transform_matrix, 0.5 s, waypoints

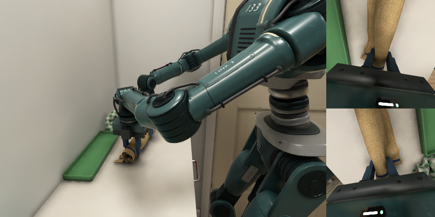R 451 -132 818, 2 13 -99, 99 -14 0, 31. L 468 22 816, -1 -14 -99, -99 13 -1, 31. Base. Camera 278 697 1208, 11 -94 -32, -99 -12 0
right matrix: 0.141 0.990 0.023 0.451 0.981 -0.143 0.129 -0.132 0.131 0.004 -0.991 0.818; gripper: 0.031
left matrix: -0.132 -0.991 -0.010 0.468 -0.982 0.132 -0.138 0.022 0.138 -0.008 -0.990 0.816; gripper: 0.031
base: 0.000 0.000 0.000

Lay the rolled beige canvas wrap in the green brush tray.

right matrix: 0.062 0.998 0.012 0.466 0.989 -0.063 0.131 -0.107 0.131 0.004 -0.991 0.835; gripper: 0.029
left matrix: -0.053 -0.999 -0.004 0.470 -0.989 0.053 -0.135 0.048 0.135 -0.003 -0.991 0.833; gripper: 0.029
